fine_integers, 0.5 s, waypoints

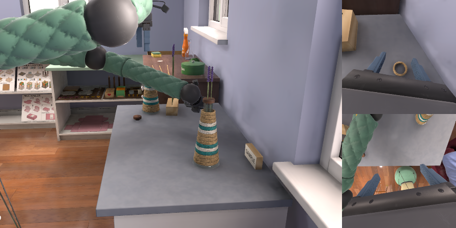R 740 -4 414, 0 0 -100, 0 -100 0, 110. L 1076 185 73, 56 60 -57, 73 -68 0, 70. Base. Camera 462 -1205 574, 29 90 -33, 95 -31 0
74009,-396,41371,31403,-2,-26,11000,107607,18538,7320,-22909,-9974,-11927,6970,0,0,0

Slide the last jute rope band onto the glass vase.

74002,-386,41348,31397,-1,-29,11000,109004,17430,6264,-22978,-9872,-11956,6970,2,-6,-5
